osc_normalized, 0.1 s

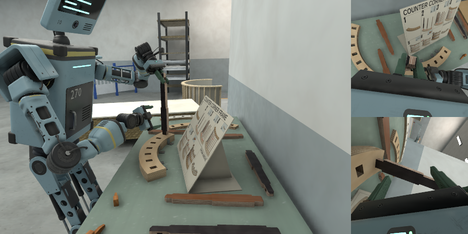R 426 93 149, 46 88 -15, -41 36 84, 100. L 480 129 332, 57 -35 -74, -52 -86 0, 18. Base. Camera 643 -1041 471, -9 96 -27, 100 9 -2

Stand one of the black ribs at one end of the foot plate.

[0.000, 0.000, 0.000, 0.000, 0.000, 0.000, -0.82, 0.000, 0.000, -0.019, 0.000, 0.000, 0.000, 0.99, 0.000, 0.000, 0.000]
